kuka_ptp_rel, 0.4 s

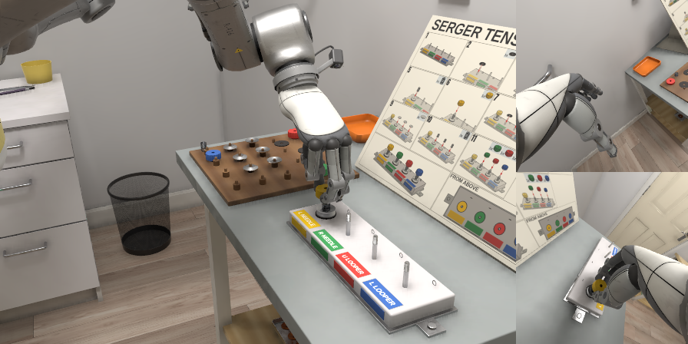R joints 111 54 -115 113 91 -90 157, 625 -263 887, 1 1 -100, 12 -99 -1, 20, tips 15 32 134, 26 68 135, 6 67 135, -11 46 61. L joints 62 77 -23 123 78 -98 55, 583 339 1087, 0 0 -100, -100 0 0, 104, tips 9 10 133, 25 -112 135, 6 -113 135, -11 -113 131. Torso joints 572. Base. Camera 381 -900 1222, 20 89 -41, 97 -24 -4

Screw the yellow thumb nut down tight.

R: PTP_REL {A1 -1.08, A2 -2.86, A3 1.65, A4 -7.66, A5 10.34, A6 -4.37, A7 10.57}
R: GRIP(4.8)
L: PTP_REL {A1 -0.01, A2 0.07, A3 0.07, A4 0.11, A5 0.06, A6 -0.02, A7 0.07}
